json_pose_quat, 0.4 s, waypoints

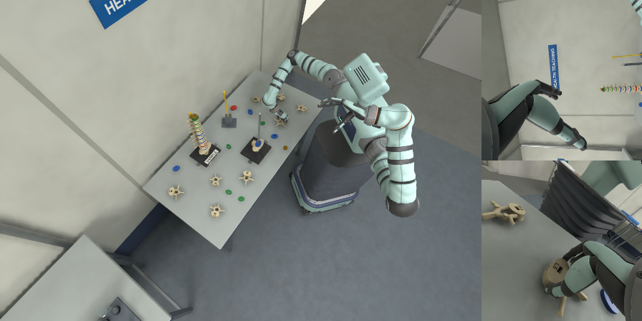R 308 -319 719, -16 -13 -98, -61 79 -1, 30, tips 13 10 105, 13 67 106, 5 36 57. L 382 161 1367, 83 -5 -56, -23 88 -41, 81, tips 13 10 103, 18 -89 104, 3 -90 105. Base. Camera 770 598 2056, -8 -46 -89, -97 24 -4
{"right": {"position": [0.308, -0.319, 0.719], "rotation": [0.098, 0.321, -0.941, 0.037], "gripper": 0.030, "thumb": [0.013, 0.010, 0.105], "index": [0.013, 0.067, 0.106], "middle": [0.005, 0.036, 0.057]}, "left": {"position": [0.382, 0.161, 1.367], "rotation": [0.449, -0.204, 0.859, -0.135], "gripper": 0.081, "thumb": [0.013, 0.010, 0.103], "index": [0.018, -0.089, 0.104], "middle": [0.003, -0.090, 0.105]}, "base": [0.000, 0.000, 0.000]}

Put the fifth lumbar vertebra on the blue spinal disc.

{"right": {"position": [0.325, -0.315, 0.767], "rotation": [0.078, 0.252, -0.964, 0.034], "gripper": 0.015, "thumb": [0.014, 0.027, 0.103], "index": [0.015, 0.050, 0.103], "middle": [0.005, 0.036, 0.054]}, "left": {"position": [0.382, 0.161, 1.368]}}
